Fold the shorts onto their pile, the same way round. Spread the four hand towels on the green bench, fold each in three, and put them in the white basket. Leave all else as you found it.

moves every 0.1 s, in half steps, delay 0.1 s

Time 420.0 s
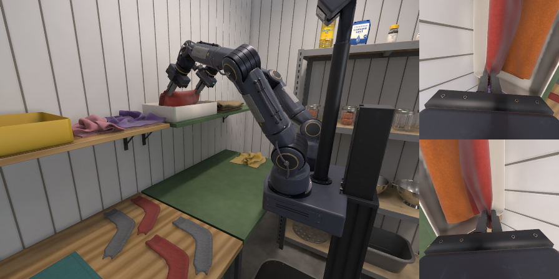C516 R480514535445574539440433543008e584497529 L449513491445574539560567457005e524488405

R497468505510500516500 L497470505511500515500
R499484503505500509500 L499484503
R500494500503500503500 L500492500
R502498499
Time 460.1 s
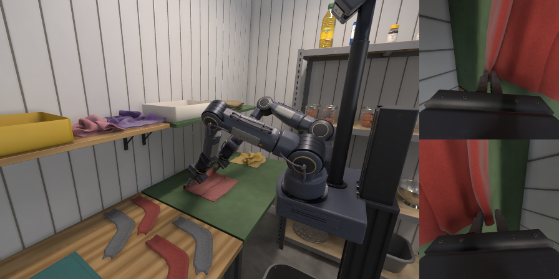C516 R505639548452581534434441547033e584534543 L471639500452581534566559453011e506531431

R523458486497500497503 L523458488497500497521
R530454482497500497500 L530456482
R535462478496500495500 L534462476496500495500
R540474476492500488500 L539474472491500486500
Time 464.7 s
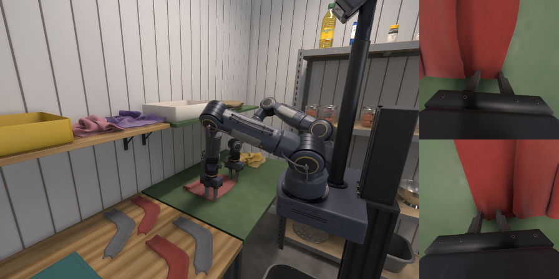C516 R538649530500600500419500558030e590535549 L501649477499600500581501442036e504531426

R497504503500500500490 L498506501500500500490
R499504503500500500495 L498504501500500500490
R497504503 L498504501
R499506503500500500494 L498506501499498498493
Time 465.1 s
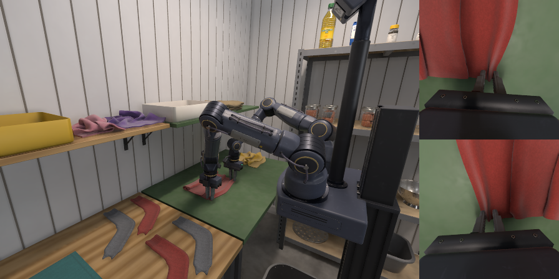C516 R537649531500600500419500558016e590536549 L501649478499600500581501442017e504532426

R497506503 L496506501
R498504501499500498496 L496504501500500500497
R497504503 L495504504
R497506503
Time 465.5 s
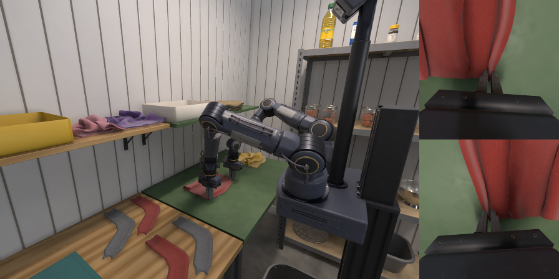C516 R536649531501600500419500558006e590536549 L500649479500600500582500442007e504532425

R497506503 L497506503
R497504503 L496504501
hold
hold
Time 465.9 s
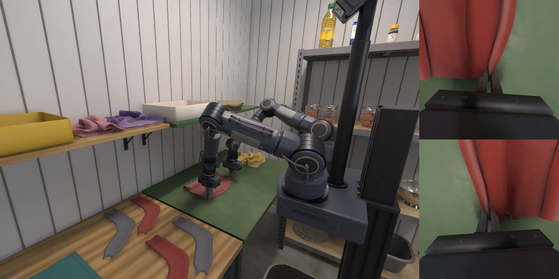C516 R535649532501600500419501558006e590537549 L499649479500600500581500442007e504533426

hold
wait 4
R505486496504500507500 L503488497502500506500
R510466492508500512500 L507466496506500511500
R518436485511500515490 L516438490509500514500
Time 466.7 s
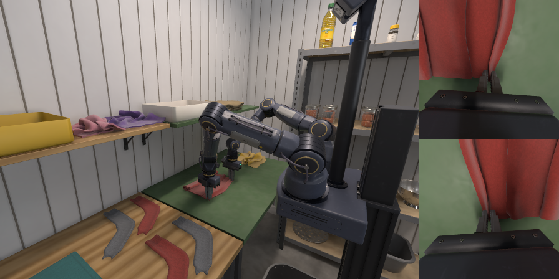C516 R535647531498600502419497558006e591532548 L499647479498600501581503442006e505529425

R527416480511500515500 L523416482511500513500
R532406476508500512500 L530406477508500512500
R534408476504500507500 L532408476505500509500
R533410474503500503500e552434485 L533410478
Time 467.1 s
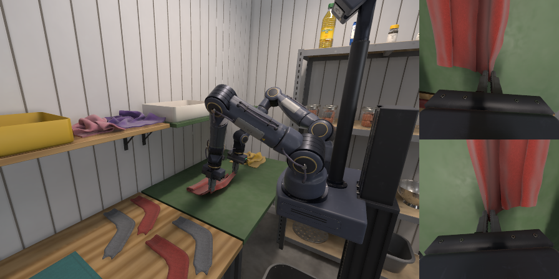C516 R540633528489599508419486557005e597518544 L503633476489599507581513443006e511515421

R535410473 L533410474501500502500
R538410475501500502500 L537410473
R537412473501500502500 L539412472503500501500
R537414473501500502500 L539414472
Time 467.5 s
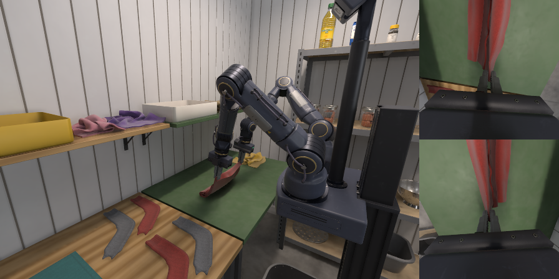C516 R547614523487599510420484557004e609504540 L510614471487599509580516443006e521500411

R538414470 L538414470
R541416471 L540416469
R544416468499500498500 L542416469497500499500
R546416468499500496500 L546416468497500497500
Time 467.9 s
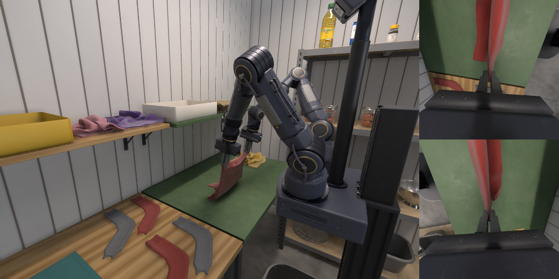C516 R555596517486598510420483557004e623492533 L518596465486599510580517443006e533489398

R547418465498500494500 L548418467496500495500
R547418465496500495500 L549418464
R549420464 L549420463496500495500
R551422464497500497500 L550422462
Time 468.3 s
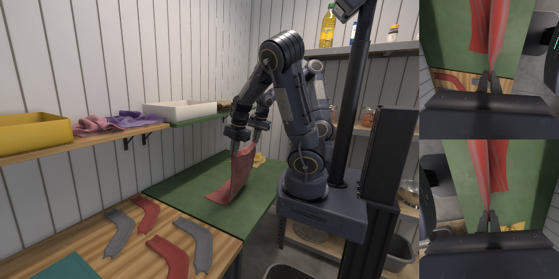C516 R564578510488599509419485557004e638484523 L528579458488599508581514443006e549482387

R552422461496500495500 L553422463496500495500
R554426461496500495500 L555426462496500495500
R558428459496500495500 L556426460496500495500
R559428457496500495500 L559428457496500495500
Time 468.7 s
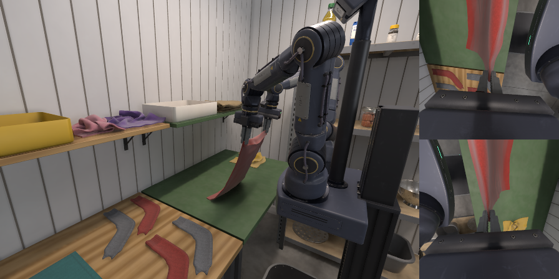C516 R575563503491599507419489558004e654480510 L538563451491599506581511443006e567480377

R561432454496500493500 L561432456496500493500e585510463
R566438452495500491500e563510430 L567438454495500491500e581516464
R569452454493500492500 L568452452495500491500
R562492458493500492500 L561492456495500491500
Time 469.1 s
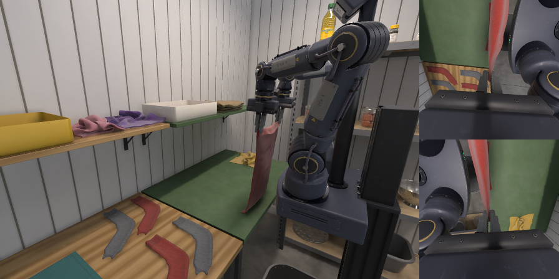C516 R588549493495600504419493558004e669481494 L551549441495600503582506442006e585482368

R551532464495500491500 L549530464493500492500
R527550480 L527550480
R508548493 L510548492
R500528500 L500530500
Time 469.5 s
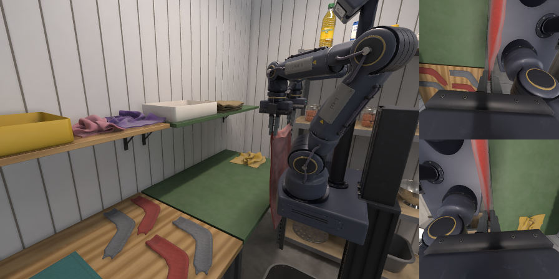C516 R599554486500600501419499558004e675483488 L562554434499600499582500442006e593485363

R501510502 L498510501
hold
hold
hold
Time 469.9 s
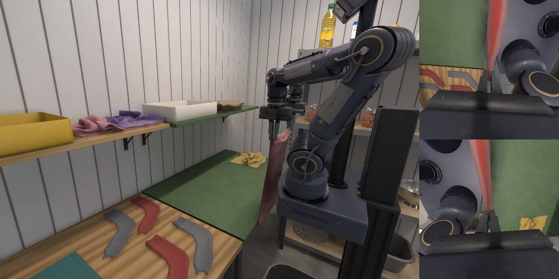C516 R598556486500600501419499558004e675483488 L562556434500600499582500442006e592485364

hold
R498500501
L498500501
hold
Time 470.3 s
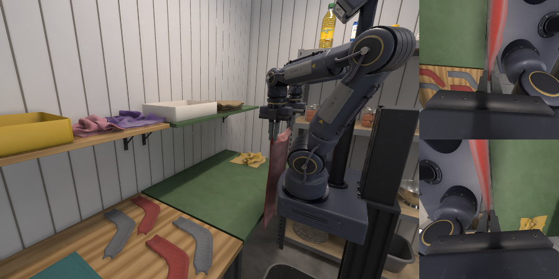C516 R598556486500600501419499558004e675483488 L562556434500600499582500442006e592485364

hold
hold
hold
hold
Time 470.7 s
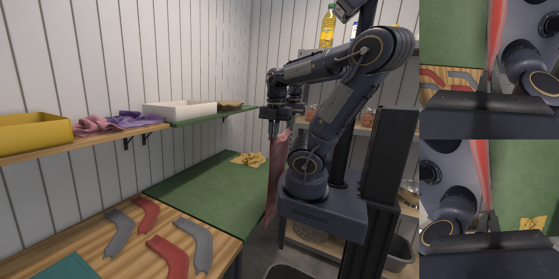C516 R598556486500600501419499558004e675483488 L561556434500600499582500442006e592485364

R499500503 L498500501
R487500511502500506500 L487500511504500505500
R470502523506500511500 L472502522510500511500
R451508536510500516500 L451506536514500516500
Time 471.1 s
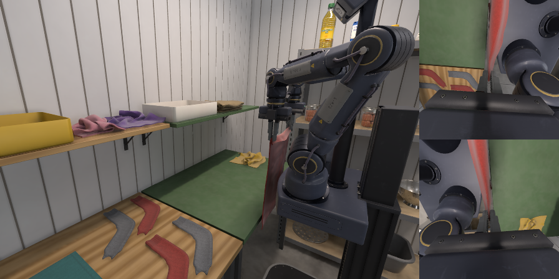C516 R597556487498600502419497558004e675483488 L560556435498600500582501442006e592485364

R437512545512500517500 L437512545515500518500
R429514551513500519500 L429516551513500519500
R429518551513500519500 L429518551512500517500
R431524551513500519500 L433524550512500517500
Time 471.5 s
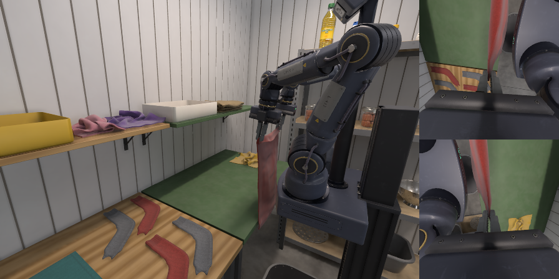C516 R585558495487599509420484557004e668481494 L548559443487599510580516443006e586482368

R435530545512498517500 L436532547511500515500
R437538545511500515500 L439538544511500515500
R439542544509500514500 L439542544511500513500
R441544543508500512500 L440544541508500512500
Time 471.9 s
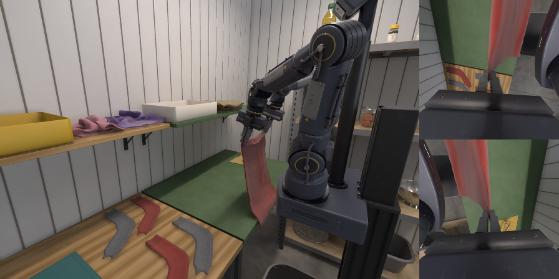C516 R570566506475595517422470555004e654480510 L533566454475595518578531445006e568480376

R442546541508500512500 L442546541508500512500
R443548538508500512500e434524569 L446548539508500512500
R445548538508500512500 L448548539508500512500
R446548539509500514500 L446550539508500512500
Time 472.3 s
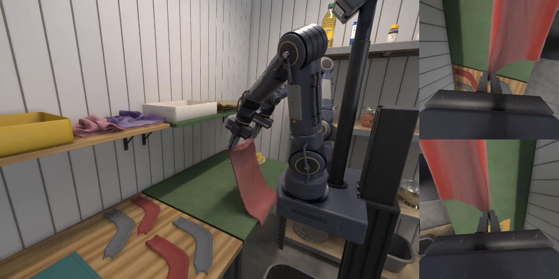C516 R558576515468592522425462553004e640485524 L521576463468592523575539447006e550482385

R448548539511500513500 L448550539508500512500e424526543
R449552536508500512500 L451552536508500512500e427530546
R451554536508500510500 L451554536508500510500
R453556535508500510500 L453556535508500510500
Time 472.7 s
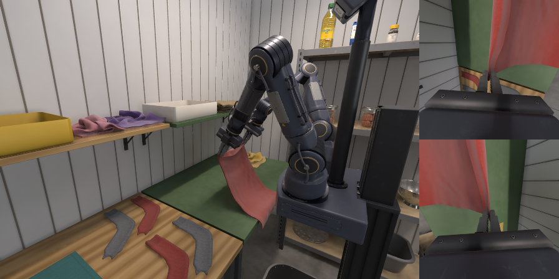C516 R548586522462589526427454551004e630489531 L511586470462588527572547449006e539486392

R453558535508500510500 L452558533505500509500
R455560534507502508500 L454560532505500509500
R456558532507502508500 L456560532505500509500
R458560531507500508500e446558535 L457562529508500510500
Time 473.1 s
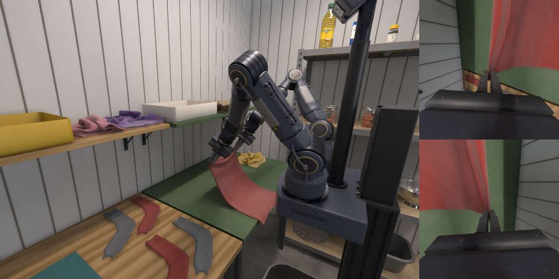C516 R537598529457585530430448549004e617498537 L501598477457585531569553450006e526494402

R458562531506500511500 L457562529508500510500
R458562533506500511500 L459560529507500508500
R458562531508500510500 L457560529505500509500
R458560531506500506500 L455562530505498509500
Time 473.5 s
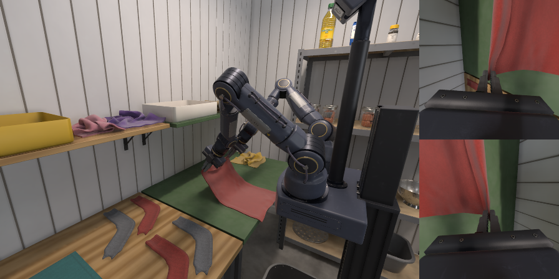C516 R528611536452581533434442547004e606510544 L491611484452581535566559453006e515506411

R456560532504500505500 L456562532
R458560531 L457562529
R460560531 L459560529
R460560531500500500500 L459560529500500500500
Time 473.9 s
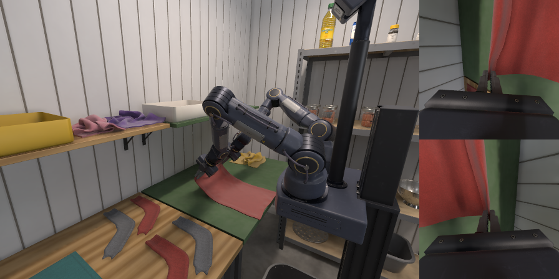C516 R519625543450579535436438546004e597523548 L482625491449578536564562455006e507520417

R460562531 L459560529
R457560529499500498500 L459560529499500496500
R457558529497500497500 L459558529496500495500
R464544525496500495500 L465544527496500495500
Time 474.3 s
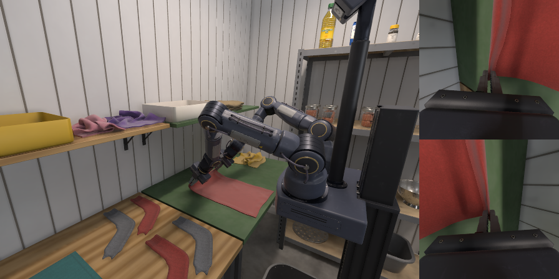C516 R508640550451580535435440546004e588538548 L472640498451580535565560454006e503535426

R475530519496500495500 L475530519496500495500
R486512509 L487514511
hold
hold
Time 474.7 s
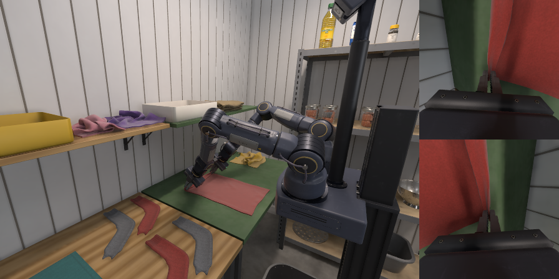C516 R504645553453582532433443547004e585541546 L467645501453582533567557453006e504538431

hold
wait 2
L503498497
R504498499
hold
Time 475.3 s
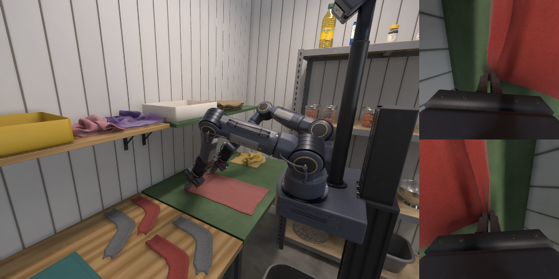C516 R504645553453582533433443547004e585541547 L467645501453582533567557453006e504538431

L502500499
hold
R502500499
R500498500500500500510
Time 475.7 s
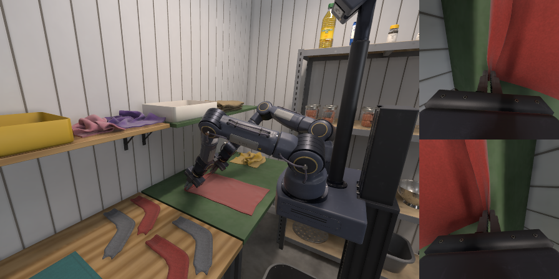C516 R504645553453582533433443547004e585541547 L467645501453582533567557453006e504538430

R499496503500500500504 L500496500
R497494503500500500516 L496492501500500500514
R497492503 L495490504
R498488501503502501521 L499488503500500500528
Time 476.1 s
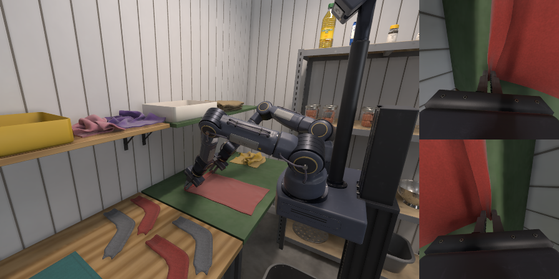C516 R503645554453582532433443548007e585541546 L466645502453582533567557453006e504538431

R501488497 L504488499
R506490492500500500527 L507490496500500500531e497498492
R508494491 L511494494
R508498491 L509498495
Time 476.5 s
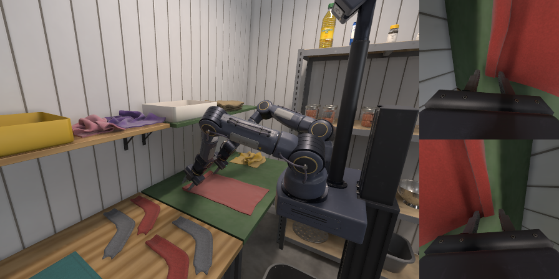C516 R504643553453582533433443548043e585539546 L467643501453582533567557453044e504537430

R506502494 L508500497
R504504499 L504502499
R502502499
L501500497
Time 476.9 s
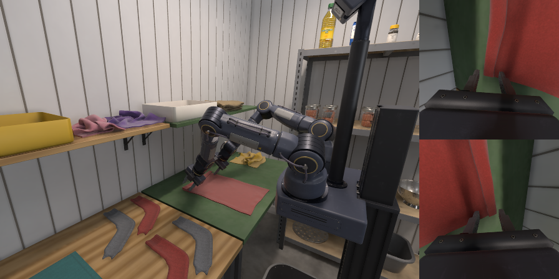C516 R504643553453582533433443548043e585539546 L468643501453582533567557452044e504537430

hold
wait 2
R499498503 L497498503
R492498507501500502500 L492498507501500502500
R485498511503500503500 L485498511
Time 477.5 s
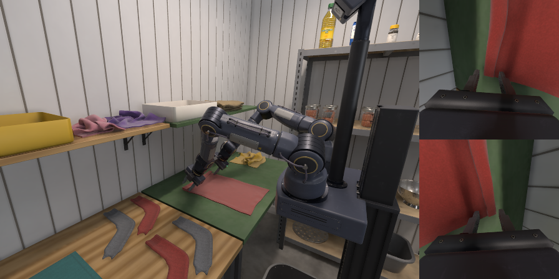C516 R504643553453582533433443548043e585539546 L467643502453582533567557453044e504537430

R481498513503500503500e493516498 L480498515503500503500
R478496516503500503500e493516498 L479498518
R478496516e493516498 L478498516503500503500
R478496516501500504500 L478496516
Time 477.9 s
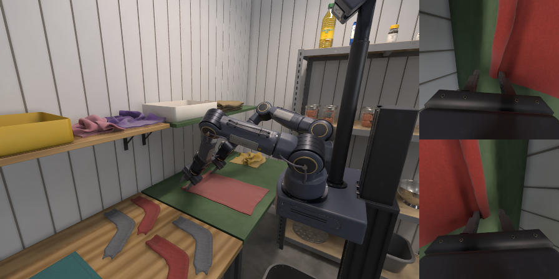C516 R499643556452580535434441546043e584542546 L463643505452581534566559453044e504539431

R478498516 L478498516
R478498516 L479498518
R477498514 L478498516
R479498513 L479496513
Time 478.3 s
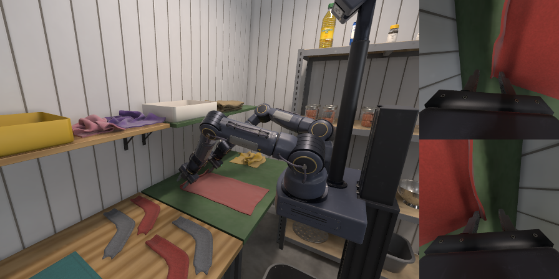C516 R494643560451580535435440546043e582545545 L457643509451580535565560454044e505542435

R478496516 L480498515
R478498516 L480498515
R480498515 L478498516
R485498511 L483498512
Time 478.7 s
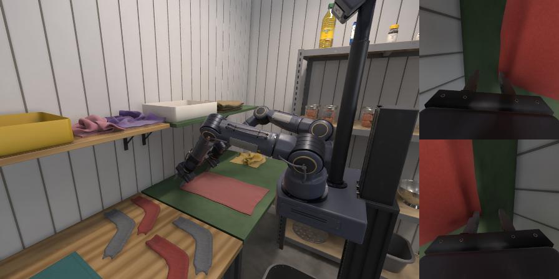C516 R489643563451580535435440546043e580548544 L452643512451580535565560454044e505545436

R488498508 L490498508
L494498502
hold
hold
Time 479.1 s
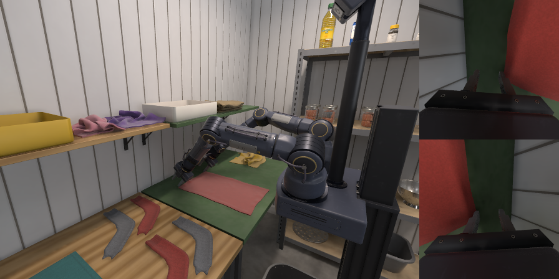C516 R487643565451580535435440546043e580550543 L450643514451580535565560454044e505547437

hold
hold
R514488491503500501500 L514488491501500504500
R528478482503500503497 L530478482504500505497
R550470466501500502500 L552470466
